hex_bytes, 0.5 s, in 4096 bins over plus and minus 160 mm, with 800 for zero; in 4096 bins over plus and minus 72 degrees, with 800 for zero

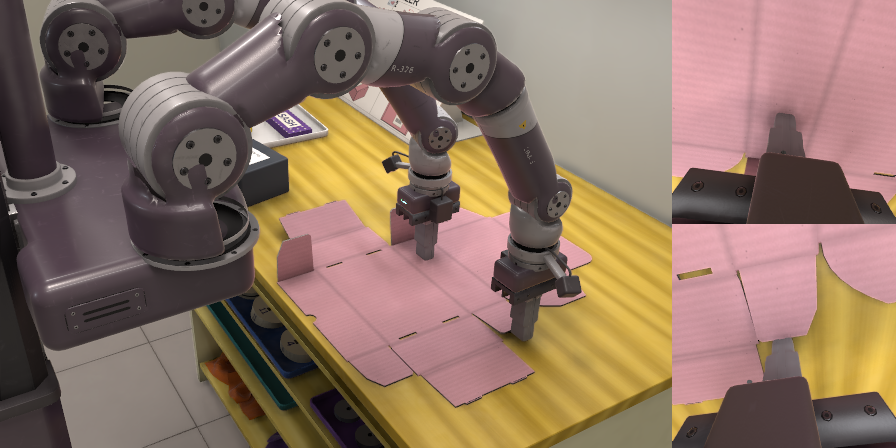R 267 717 914, 1 100 0, 86 -1 50, 0. L 148 722 1134, 0 100 0, -87 0 -49, 0. Base. Camera 737, 0 51 86, 100 1 0

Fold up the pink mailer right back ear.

82D80171F800800800FF77FC7FF801800800800FFC800800800
